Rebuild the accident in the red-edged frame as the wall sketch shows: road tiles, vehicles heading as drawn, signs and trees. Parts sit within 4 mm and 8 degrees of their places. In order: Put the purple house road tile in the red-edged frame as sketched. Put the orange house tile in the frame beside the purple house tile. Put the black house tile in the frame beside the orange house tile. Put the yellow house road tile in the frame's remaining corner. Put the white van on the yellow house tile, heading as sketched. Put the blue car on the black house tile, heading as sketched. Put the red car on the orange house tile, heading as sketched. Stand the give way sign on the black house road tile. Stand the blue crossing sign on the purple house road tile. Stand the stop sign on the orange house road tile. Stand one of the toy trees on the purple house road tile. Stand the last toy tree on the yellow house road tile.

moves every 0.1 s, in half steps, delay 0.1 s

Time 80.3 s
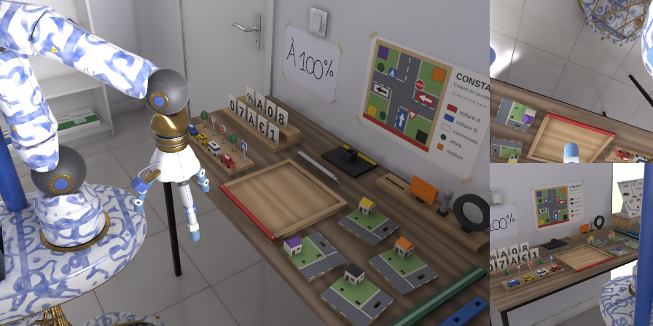C535 R467645414499600500457500590142t500418647i571541647m429541647e392559434

hold
R507502509t500506500i495497500m505497500
R519508524t500512500i490494500m510494500
R534524542500502500500t500511500i490494500m510494500
R544542554500504500500t500509499i491495499m509495499
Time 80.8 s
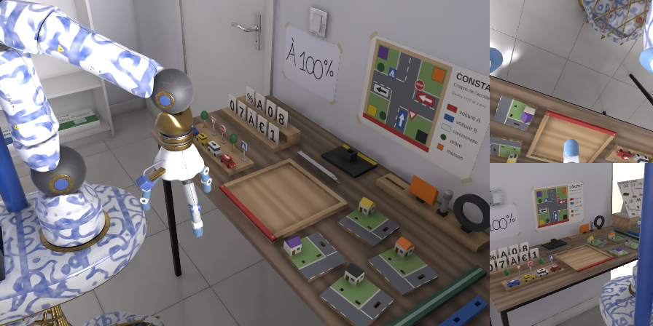C535 R471647419499600500457500590126t500429647i562535647m438535647e396558436

R546558557t500506500i491495500m509495500
R542568555501504498500t500505500i490495500m510495500
R536576547t500506500i490494500m510494500
R532582541501504498500t500507500i490494500m510494500
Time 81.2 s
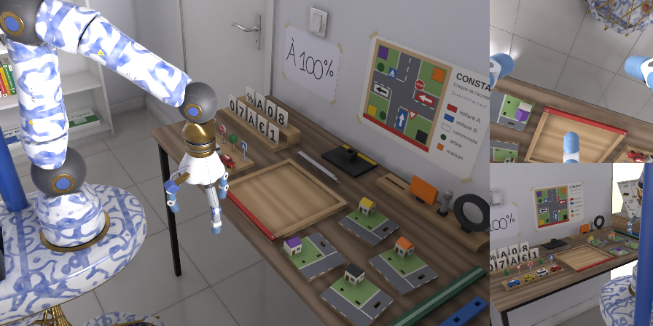C535 R480661430499600500460500591105t500436647i551529647m449529647e410559443

R522576529t500508500i490494500m510494500
R512562515501502498500t500508500i490494500m510494500
R504540506t500508500i496498500m504498500
Rt500508500i496498500m504498500
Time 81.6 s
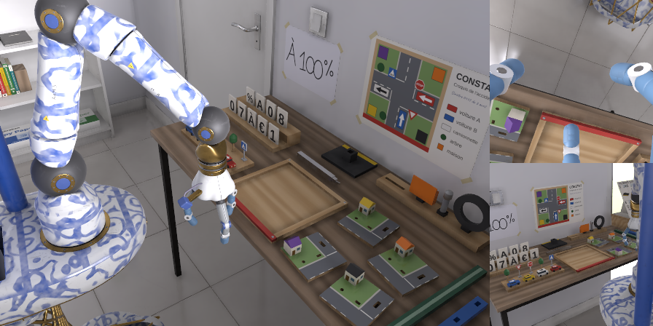C535 R483674434499600500461500592081t500446647i540523647m460523647e421561449

R500502500t500509500i497498500m503498500
Rt500504500
Rt500505500
Ri495497499m505497499
Rt500502500i500500499m500500499 B505498502
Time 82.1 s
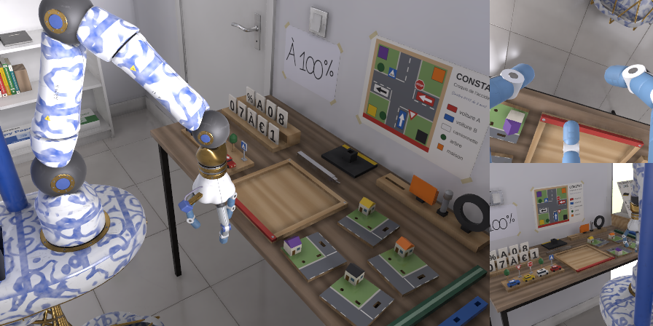C535 R483675434500600500461500592072t500454647i537521647m463521647e421561449

Rt500502500i501500500m499500500 B513493505
B523488508
B531484510
B538481512
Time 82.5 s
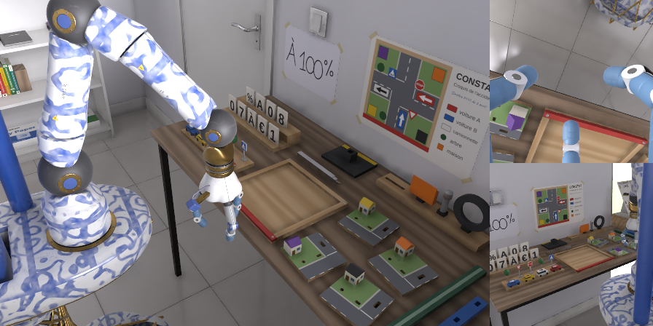C535 R490674436500600500460500591070t500457647i537521647m463521647e430561449

B542479514
B545478516
B545478516
B543478515
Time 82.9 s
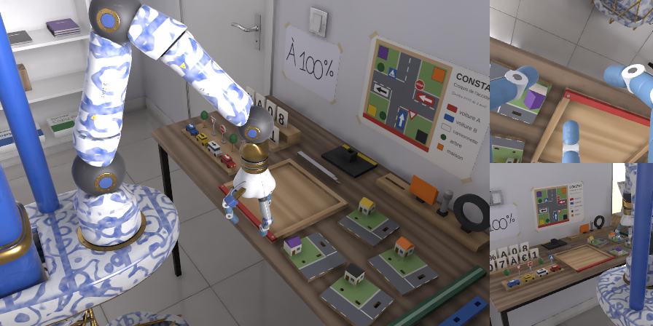C535 R510674440500600500456500590070t500457647i537521647m463521647e450561451

B538480513
B532484511
B524488508
B515493505
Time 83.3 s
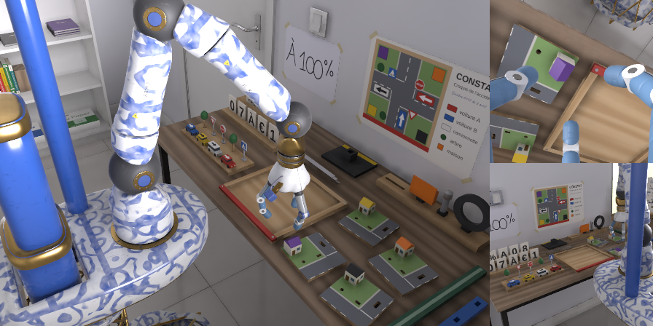C535 R527675445500600500452500588070t500457647i537521647m463521647e465561453

hold
hold
hold
hold
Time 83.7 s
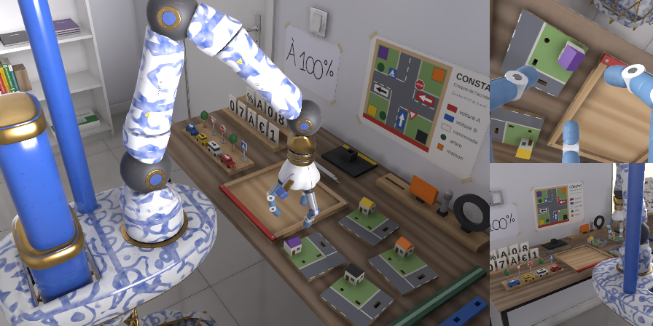C535 R530674445500600500452500588070t500457647i537521647m463521647e467561453

hold
hold
R498512499
R499528497
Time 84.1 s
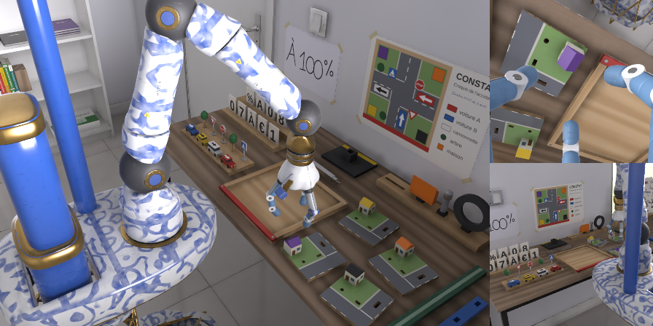C535 R530675445500600500452500588070t500457647i537521647m463521647e467561454

R501552498
R501570498
R500564500
R498540499
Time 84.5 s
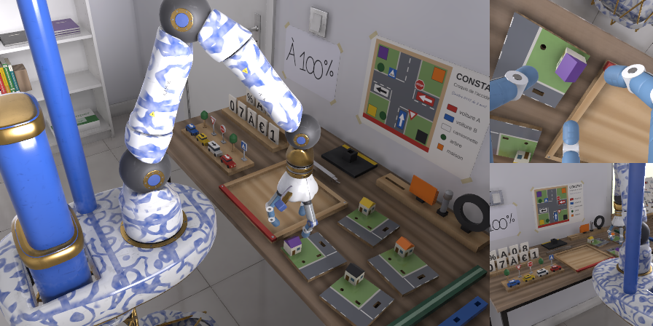C535 R530686445499600500452500588070t500457647i537521647m463521647e477565457

R498520499
hold
hold
hold
